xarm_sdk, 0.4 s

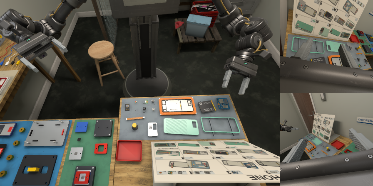R 498 -366 345, 65 76 -7, 76 -65 2, 110. L 582 331 176, 81 -44 -38, -36 -89 27, 66. Camera 874 -42 675, -52 -3 -85, 5 100 -6
right.set_servo_cartesian([498.2, -366.1, 345.1, 161.5, -85.7, 68.0])
right.set_gripper_position(850)
left.set_servo_cartesian([581.5, 331.4, 175.7, 144.1, -62.2, 10.8])
left.set_gripper_position(512)

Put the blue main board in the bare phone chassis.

right.set_servo_cartesian([497.8, -366.0, 345.1, 161.6, -85.8, 67.8])
left.set_servo_cartesian([578.7, 355.2, 81.7, 168.6, -54.9, -1.5])
